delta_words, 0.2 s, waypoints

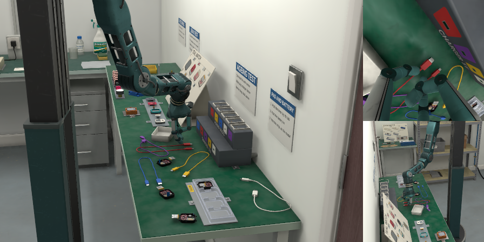R 12 745 1786, 17 97 -16, 42 -22 -88, 22, tips 0 -18 147, -18 -11 99, -16 9 153. Base. Camera 775, 0 35 94, 100 -1 0

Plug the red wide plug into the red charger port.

R right 2 down 10 near 1 tipaway 0 open 1t500500500i500500501m500500500
